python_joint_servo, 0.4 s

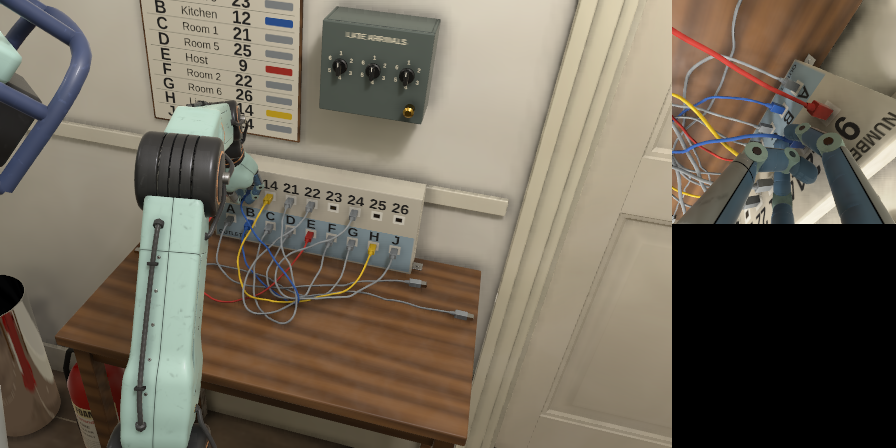R joints -16 15 83 -13 46 21, 604 135 144, 42 1 -91, 91 0 42, 14, tips 0 25 109, 9 3 147, -10 3 146. Torso joints 83. Base. Camera -409 -289 843, 80 17 -57, 24 -97 6
arm.servo_j([-0.277, 0.262, 1.453, -0.218, 0.797, 0.375])
arm.gripper.move(0.014)
arm.move_thumb(0.000, 0.025, 0.109)
arm.move_index(0.009, 0.003, 0.147)
arm.move_middle(-0.010, 0.003, 0.146)
torso.move(0.083)
base.move(0.000, 0.000, 0.000)

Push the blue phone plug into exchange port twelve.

arm.servo_j([-0.268, 0.276, 1.438, -0.213, 0.790, 0.365])
arm.gripper.move(0.021)
arm.move_thumb(0.000, 0.025, 0.107)
arm.move_index(0.006, 0.014, 0.148)
arm.move_middle(-0.007, 0.012, 0.147)
